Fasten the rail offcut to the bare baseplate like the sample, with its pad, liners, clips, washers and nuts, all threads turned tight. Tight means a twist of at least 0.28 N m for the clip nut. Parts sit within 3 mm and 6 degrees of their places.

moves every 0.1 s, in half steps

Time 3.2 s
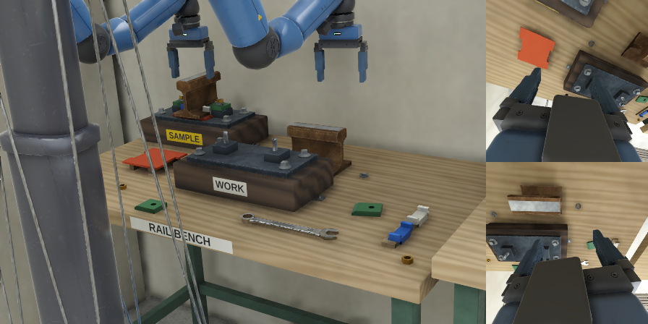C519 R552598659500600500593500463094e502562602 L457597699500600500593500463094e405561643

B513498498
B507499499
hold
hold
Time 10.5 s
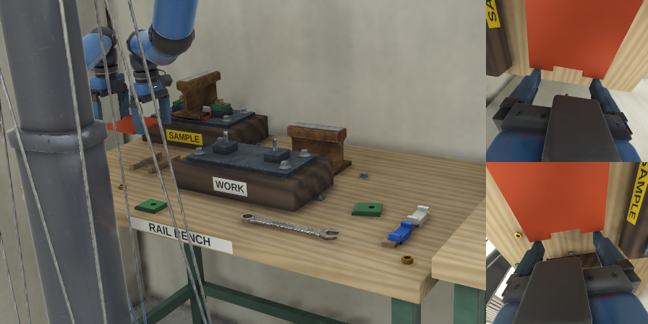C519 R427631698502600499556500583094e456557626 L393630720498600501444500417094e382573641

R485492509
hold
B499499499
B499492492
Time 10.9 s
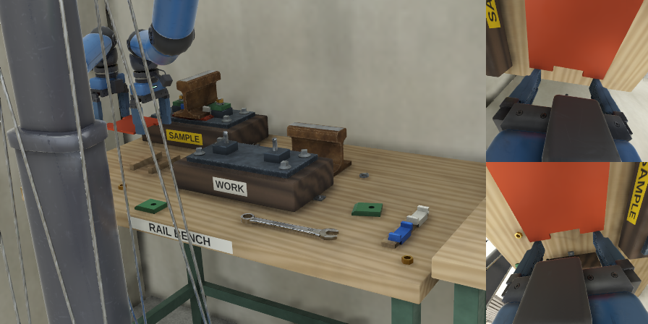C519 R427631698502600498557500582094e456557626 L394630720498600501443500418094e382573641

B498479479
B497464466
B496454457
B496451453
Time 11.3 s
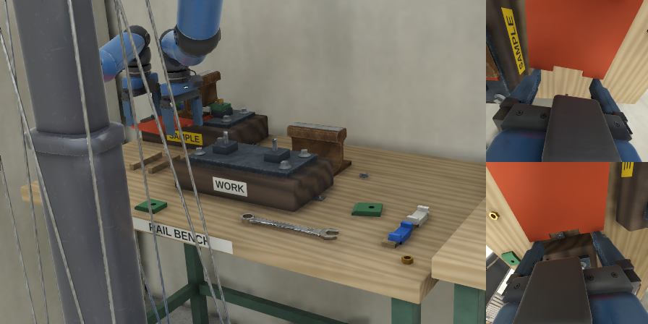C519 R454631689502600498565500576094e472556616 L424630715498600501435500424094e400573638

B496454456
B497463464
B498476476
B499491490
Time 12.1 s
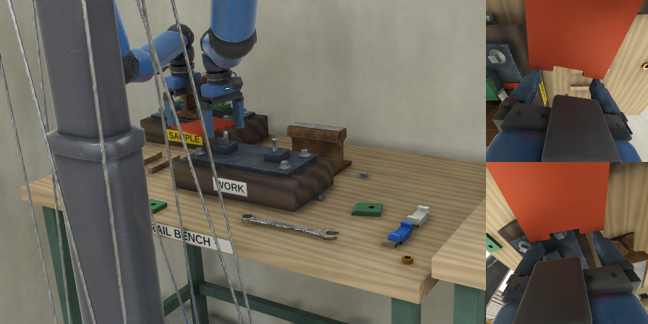C519 R477631679502600498572500569094e491557602 L449630708499600501428500431094e422573631

hold
hold
L508500488
hold
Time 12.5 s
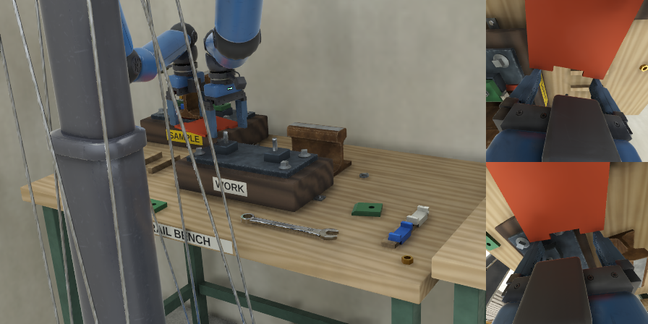C519 R478631678501600498572500569094e492557602 L451629706498600501428500431094e423573631

hold
hold
hold
R492484498 L512492477
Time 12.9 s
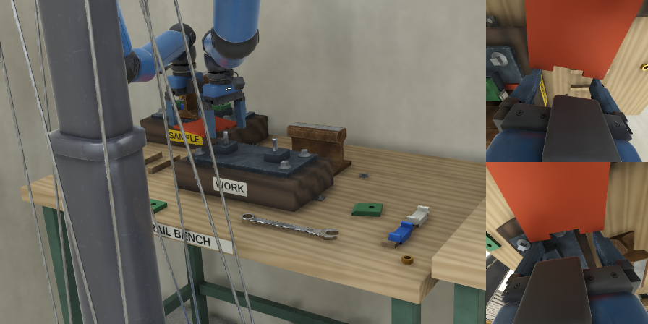C519 R478631678502600498572500569094e492557602 L450630707498600501428500431094e422573631

R493474487503498504500 L512484463
R496462469503496504500 L514472442496496496500
R502450452502494505500 L518460424495494497500
R514450436502492505500 L529458407493492496500
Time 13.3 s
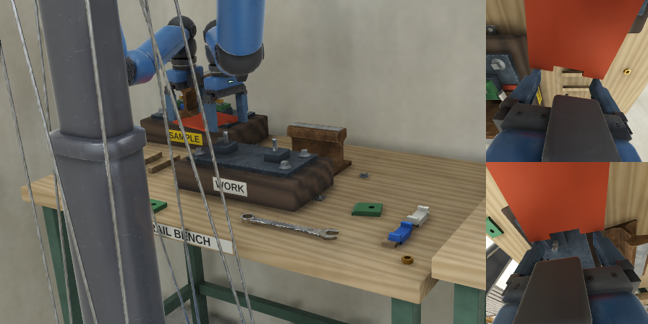C519 R480625670502600497571501571094e494563593 L451624698497600501430499429094e421575624

R527454429504490506500 L540462399494490495500
R543470428504488506500 L554474397496488496500
R556486434504488506500 L567488402497488496500
R561500441504488506500 L574504410497488496500
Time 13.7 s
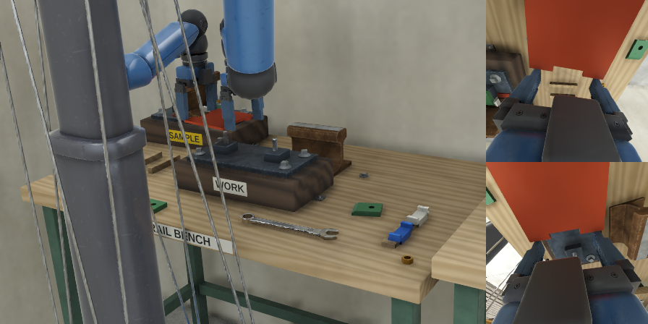C519 R491619653501600498565501576094e499572576 L460618678496600501436498423094e418576614

R562510448504488504500 L576516420498488495500
R560520456504490504500 L576524429497490492500
R554526464503490504500 L572530438498492490500
R535530480 L554536455498494490500
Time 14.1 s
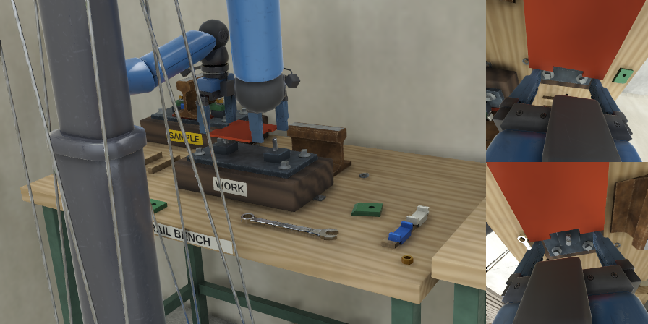C519 R508625640502600499558500582094e503575563 L475625663497600501442499418094e417576610

R512534495503496504500 L533536474
R496526504 L520528488
R489514508 L515516492
R489504508 L513506493
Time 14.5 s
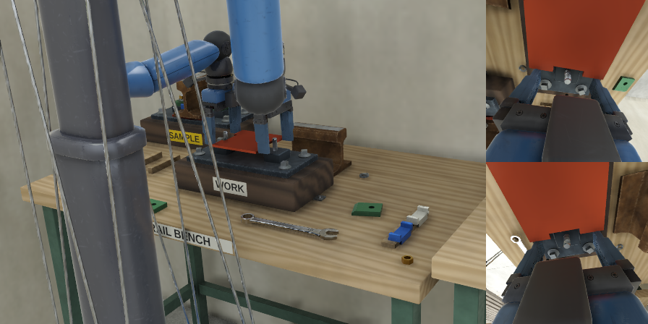C519 R509630639502600499557500582094e503575560 L476630662497600501443499418094e417576610

L513500493498500495500
hold
hold
R489498508 L514500494
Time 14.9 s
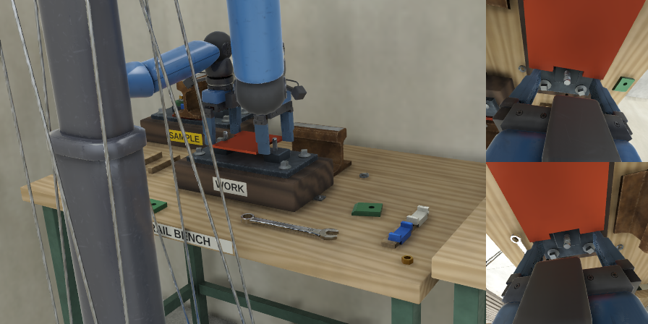C519 R509631639502600499557500582094e503575560 L476630662497600501443499418094e417576610

R489502508 L515504492
R489510508 L513510491
R491514509504498506500 L513516491499498493500
R491516509 L513518491
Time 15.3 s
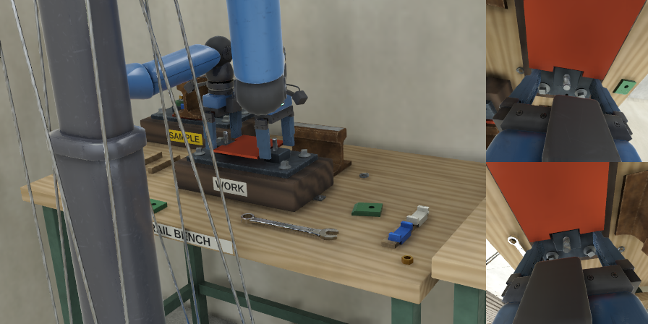C519 R510634639502600499556500583094e503575560 L477634661497600501444499417094e417576610

R489516508 L515518492
R487512507 L513516493
R487510509 L514512494
R488506510 L513508496
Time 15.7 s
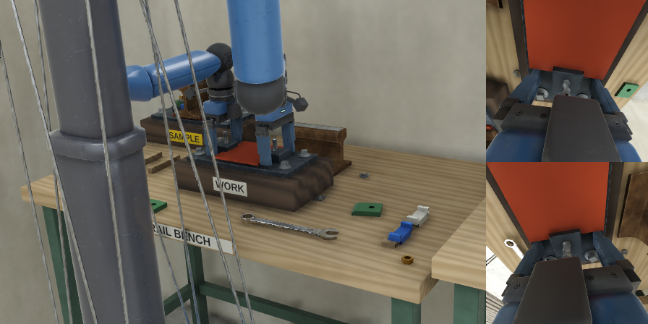C519 R510638639502600499556500583094e503576560 L477638661497600501444499417094e417576610

R488502510 L513504496
hold
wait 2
R489496508
R493494505 L508496497
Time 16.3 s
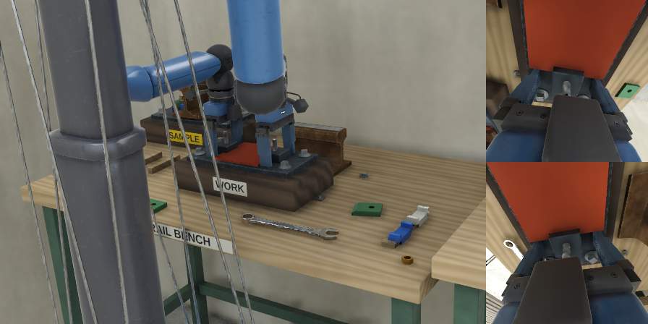C519 R510638639502600499556500583094e503575560 L477638661497600501444499417094e417576610

R499488502 L504492500
R507468499 L499474502
R519450498501500503492 L500458504498500495492
R552448513499498502500 L534454504494498490500
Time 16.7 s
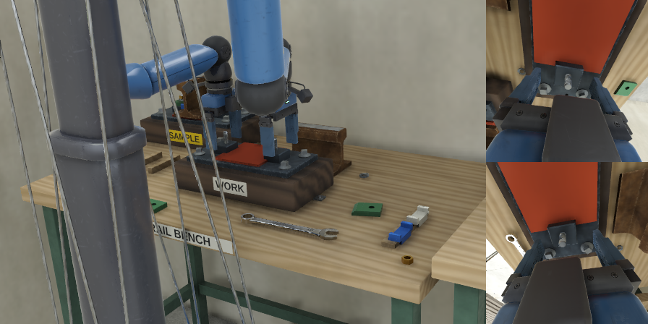C519 R513631639500600500556500583094e504576560 L478632662501600499444500417094e416576609

R581456534 L574458504488496483500
R595468557499498502500 L598466518488498480500
R598482572 L606474533486500479500
R593496583501502498500 L605482550486500479500
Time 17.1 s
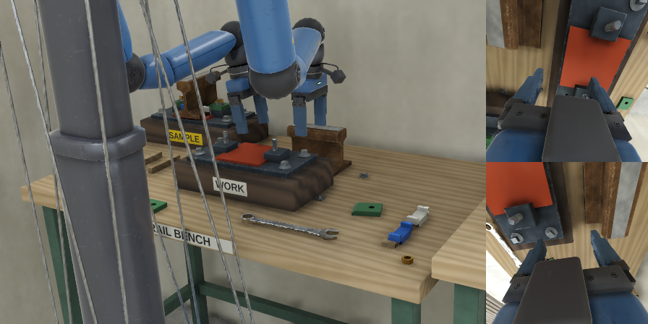C519 R534625653499600500555501584086e510572574 L499625667516598489445500416086e427575619

R585506585503504499500 L596488564488502480500
R572514579 L588498569489504481500
R558518567501502498500 L584510569488502483500
R529516546501502498500 L573516559490502484500
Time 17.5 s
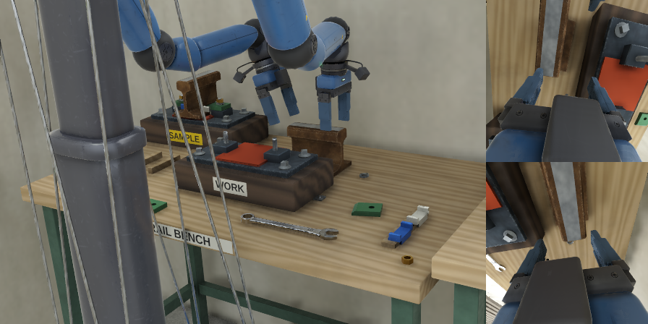C519 R549628669499600500557501582086e520562593 L519626682528594480444499417086e443567636

R504514524 L561518544495502488500
R494508508 L538516522496500494500
R495500502 L521510502
hold
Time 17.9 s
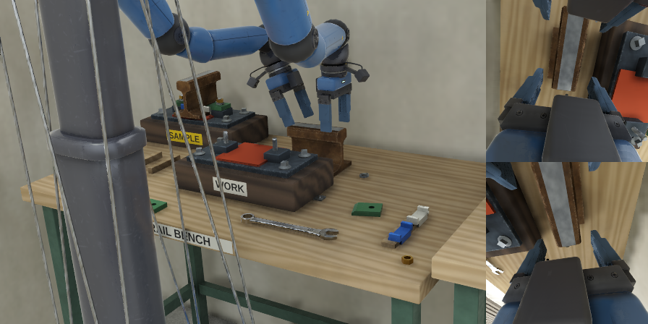C519 R548630671499600500557500582086e521559596 L527629685532592477443499418086e451559644

L501500498503500499500
hold
hold
hold
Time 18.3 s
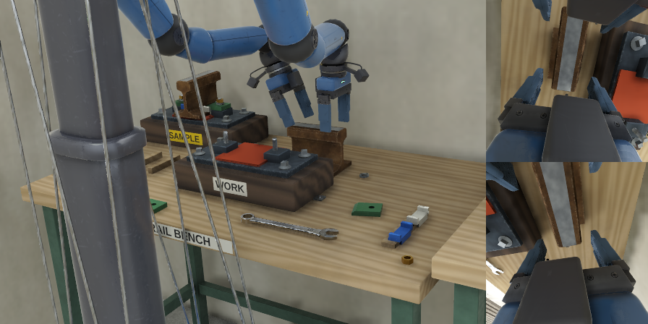C519 R548630671499600501557500582086e521559596 L526629685532592478443500418086e451560644

hold
R501500498
hold
hold
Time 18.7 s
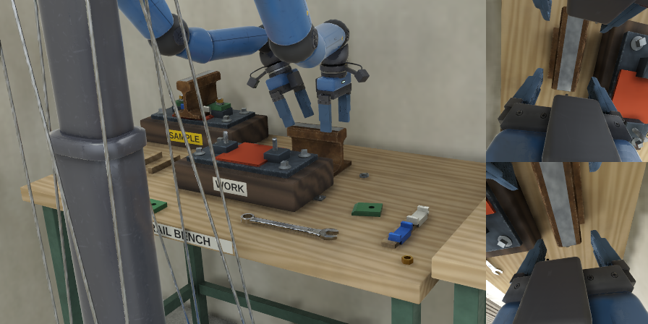C519 R548630671499600501557500582086e521559596 L526629685532592478443500418086e451560644

hold
R498508504 L505510498
R495520506 L509522496
R495532506 L510534494
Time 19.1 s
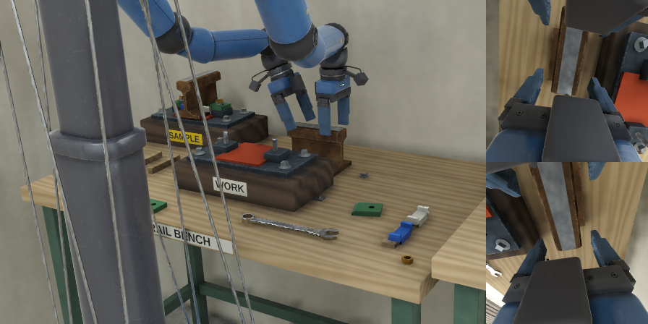C519 R547633672499600501557500582086e521559597 L528632685532592478443500418086e452559644

R496542504 L507542495
R496542503 L504542497500498500500
R497536501 L502536501
R500526500 L500526500
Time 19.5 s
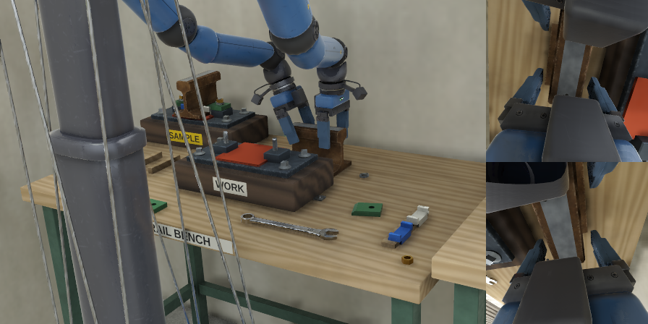C519 R547642672499600500557500582086e522556600 L529641684532592478444500417086e456555647

R500514500 L500514500
L498506499
hold
hold
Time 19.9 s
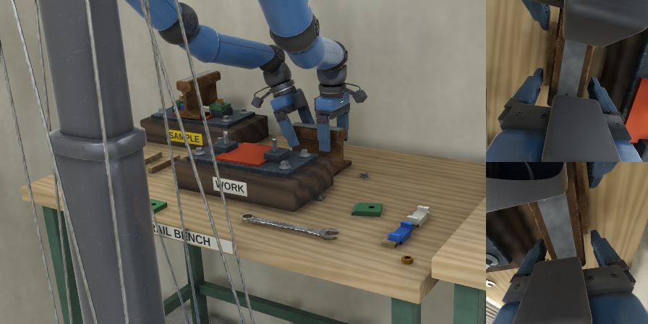C519 R547643672499600501557500582086e522555601 L528642684532592478444500417086e457554648

R500500500500500500461 L500500500500500500461
hold
R500500500
hold
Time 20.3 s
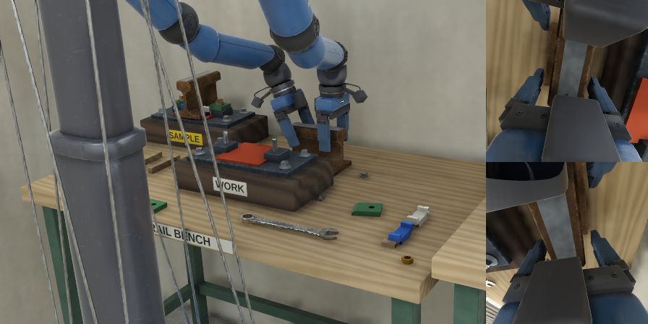C519 R547643672499600501557500582079e522555601 L529642684532592478444500417077e457554648

hold
hold
hold
hold
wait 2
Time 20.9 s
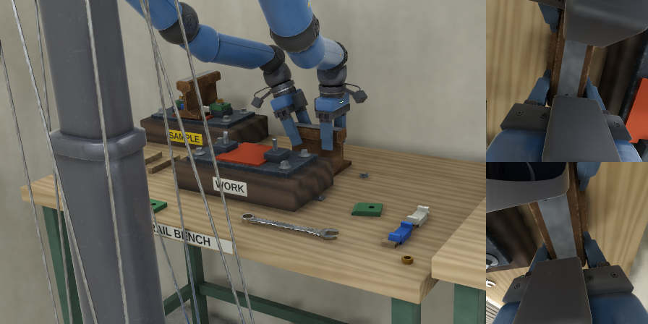C519 R547643672499600501557500582057e522555601 L528642684532592478444500417057e457554648

R500492500 L500492500
R500482500 L500482500
R500462500500498500500 L500462500
R499440502502496501500 L498440499500498500500
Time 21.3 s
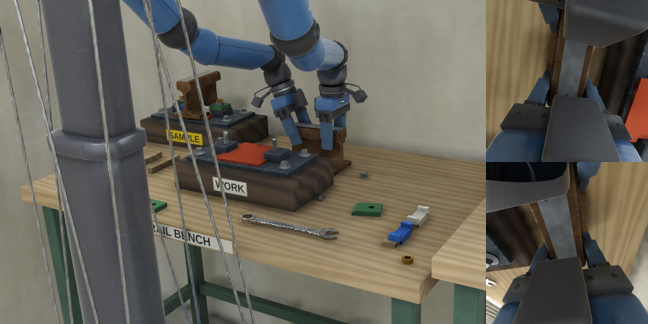C519 R547643672499600500557501582057e521557599 L528642684531592478444499417057e455557646

R495418506504486502500 L491418496503488499500
R487398504504474502500 L478408487504474502500
R479398505504464504500 L467396481504466502500
R475406510505460507500 L461402480504460504500
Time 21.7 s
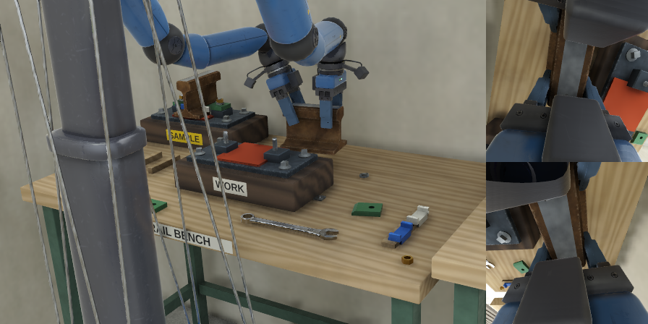C519 R545626673496600500541502591057e520559597 L525625682532593484459498409057e446565637

R474420507505460507500 L462416477504460504500
R474428503504460504500 L464426473505460503500
R469436500505460503500 L463434468506460501500
R462442495504460502500 L458442463504460500500
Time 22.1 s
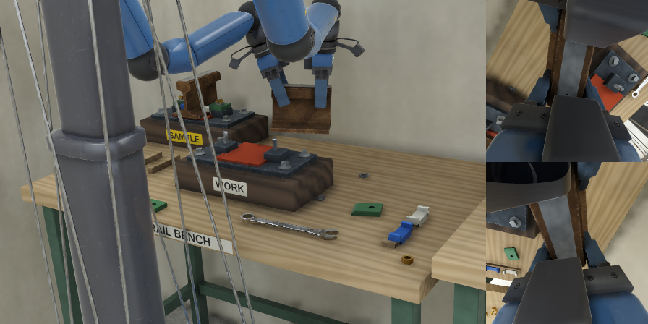C519 R539614675492600501511500599057e519559597 L517612677532595496490500401057e438571627

R459446488504460502500 L456446458504460500500
R455450486504460502500 L455450455506460501500
R454454486504458502500 L456456453506460501500
R452458485504458502500 L456460453504460500500
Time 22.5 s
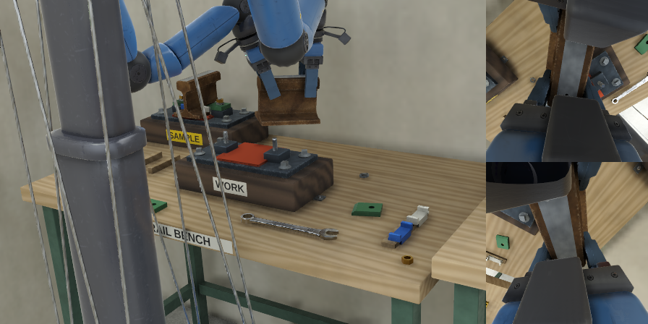C519 R530607673491600501479497598057e515561595 L508605668530595508521502402057e429574618

R452460485504458502500 L458462454504460500500
R450462484504458500500 L459466453507460499500
R447470480504458500500 L459474452505460498500
R445478477504460497500 L458482450504460497500
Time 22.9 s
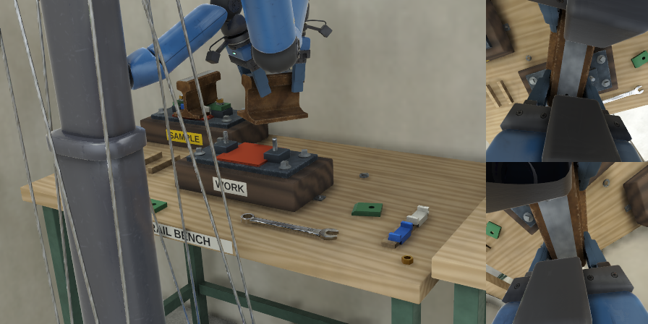C519 R519603670490600501450495586057e511563593 L500601659525595520550505414057e420576611

R444490474502460496500 L459496448504462496500
R445502472501462494500 L461508449504464493500
R444514469502464492500 L461520449504464493500
R446522469500466491500 L463528450502466492500
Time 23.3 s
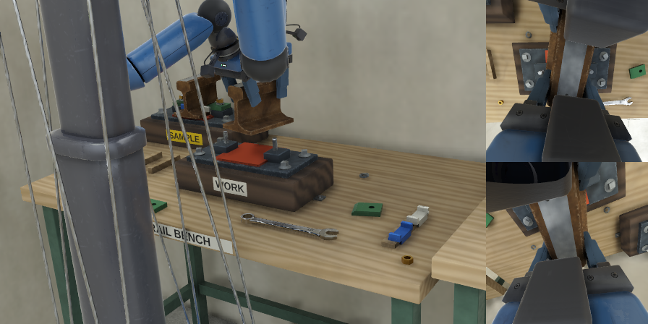C519 R507606665495600500427496568057e505567587 L492605649523593529573503432057e408576605

R456522471499474493500 L470528458501474494500
R471516481498482495500 L480520470502482496500
R486506488499490497500 L488508483501490498500
R496498496 L496500491
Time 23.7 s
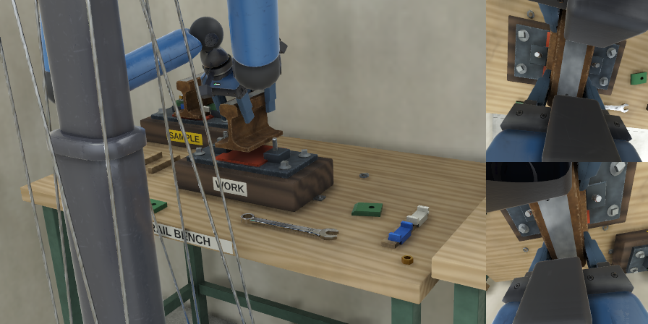C519 R500613661499600499418500557057e502569582 L488613643522592531582500443057e399575603

R501490498
hold
L496486494
hold
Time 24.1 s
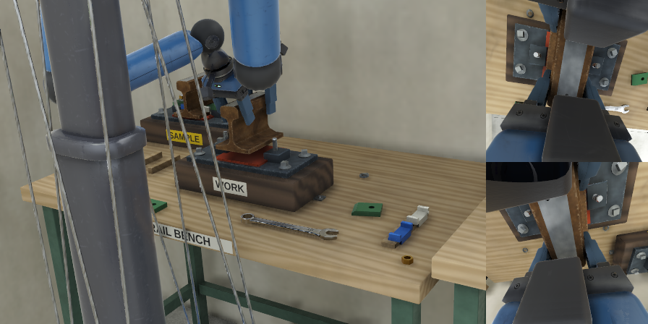C519 R501614661499600499418500557057e502569582 L488614643522592531583500444057e399575603

hold
R497486496 L496488494
R497488496 L496490494
R498492495 L495494493
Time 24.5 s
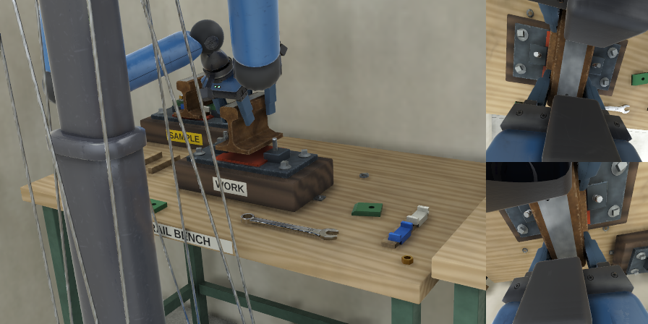C519 R500614661499600499418500557057e502569582 L488614643522592531583500444057e399575603

R498494495 L496498491
R496496494 L496500491
R496496494501498498500 L496498491
R496496494 L495498493
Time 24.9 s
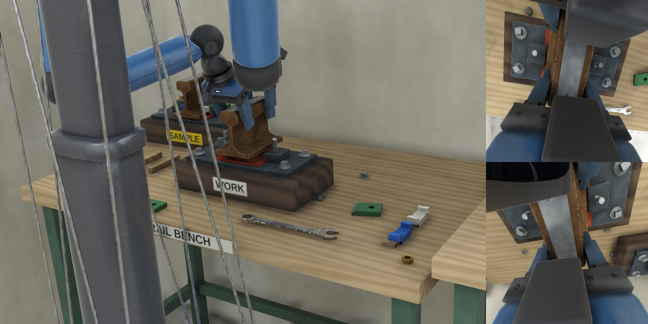C519 R500617661499600499418500557057e502570581 L488617642522592532583500444057e398575603

R498496495 L496498494
R497496496 L496498494
R499494497 L496498494
R499492497500500500500 L497494496
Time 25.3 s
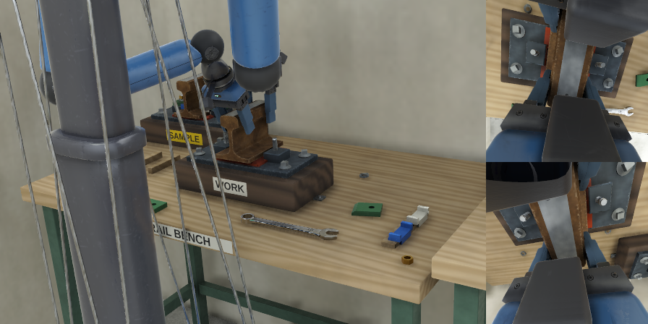C519 R500619661499600499418500557057e502570581 L488619642522592532583500444057e398575603

R500488500 L497492496
R498486499 L497490496500500500500
R498484499
R499484497499500502500
hold
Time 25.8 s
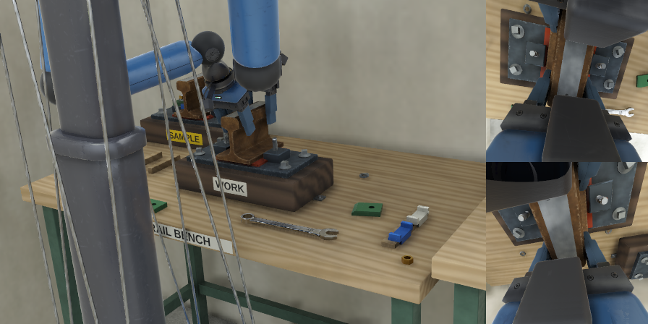C519 R500620661499600499418500557057e502569581 L488620643522592532583500443057e398575603

hold
R499492497 L496494494
R499498497 L496500494
R497500496
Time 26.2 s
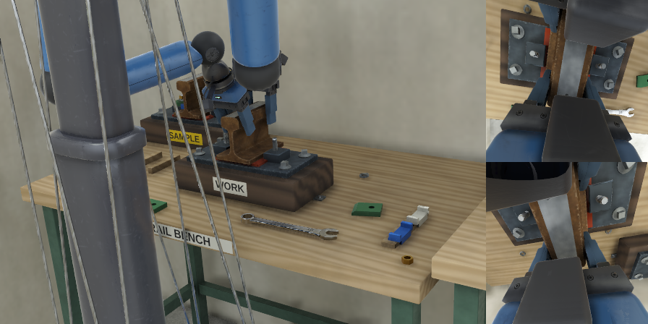C519 R500620661499600499418500557057e502569582 L488620643522592532583500444057e398575603

hold
hold
R499494497 L496496494
R499490497 L496492494
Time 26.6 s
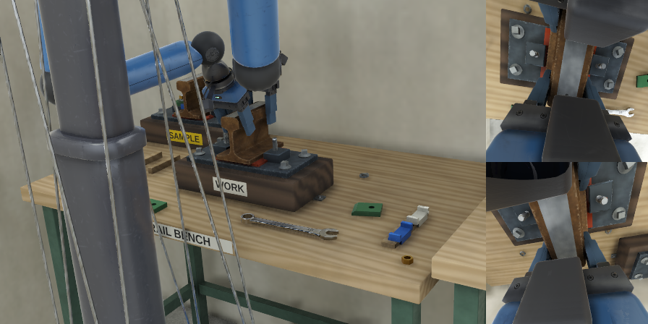C519 R500620661499600499418500557057e502569582 L488620643522592532583500444057e398575603

R497484496 L496486494
R498480495 L495482493
R496478494 L496482491
L496482491500500500500
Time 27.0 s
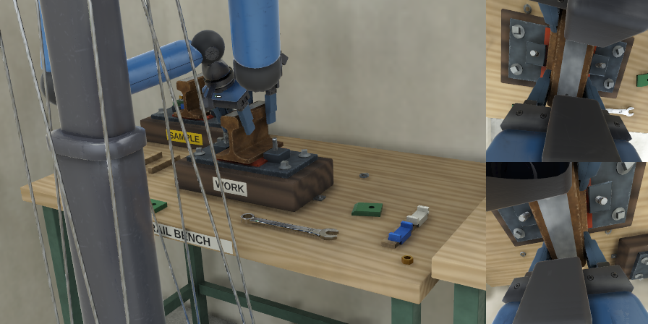C519 R500620661499600499418499557057e502570581 L488619643522592531582500443057e398575603

R496484494 L496488491
R498488495 L496492491
R499492497 L496494494
R499492497 L496496494
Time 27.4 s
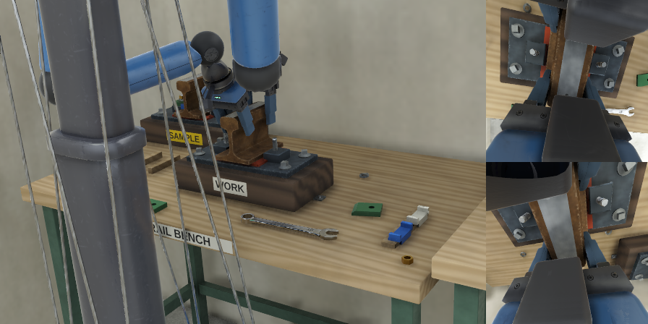C519 R500620661499600499418500557057e502570581 L488620642522592532582500443057e398575603

R499496497500500500500 L496498494
R499498497 L496500494
R499500497
hold
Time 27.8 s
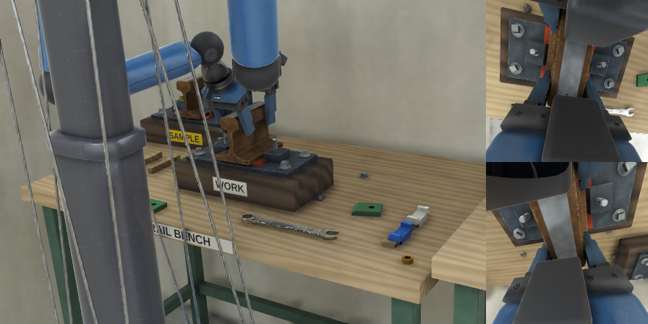C519 R500620661499600499418500557057e502569581 L488620642522592532583500444057e398575603

hold
R500486500500500500500 L499488497500500500500
hold
hold
hold
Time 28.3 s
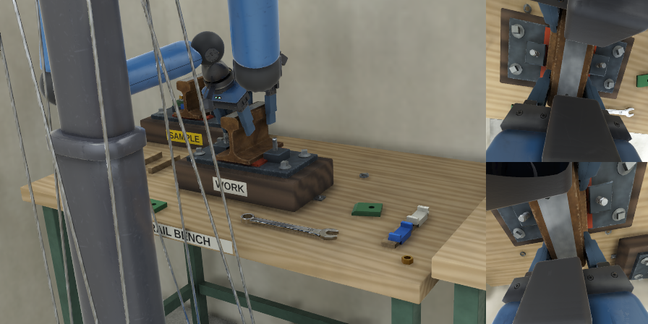C519 R500620661499600499418500557057e502570581 L488620643522592532583500444057e398575603

hold
R497484496 L496486494
hold
hold
